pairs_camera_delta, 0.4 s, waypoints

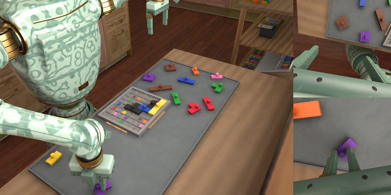R -142 256 741, 3 78 62, 99 6 -12, 22. L 51 -323 1160, 3 78 62, -57 52 -63, 110. Base. Camera 1491, -3 -78 -62

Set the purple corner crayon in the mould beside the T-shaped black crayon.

R: position x=-1 y=+3 z=+2 rotation rx=+0.0 ry=+0.0 rz=-0.1 grip=-6 | L: position x=+0 y=+0 z=+0 | base forward=+0 left=+0 turn_left=+0.0
